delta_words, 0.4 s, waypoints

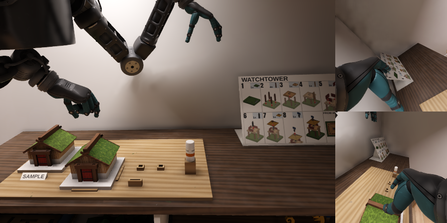R -265 231 767, 6 91 40, 100 -2 -9, 32, tips 15 14 124, 15 79 125, 6 43 74, -10 40 66. L 134 24 1019, 0 100 0, -100 0 5, 96, tips 15 12 123, 21 -106 124, 4 -106 125, -13 -107 122. Base. Camera 456, -1 29 96, 100 4 0

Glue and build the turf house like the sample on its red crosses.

done
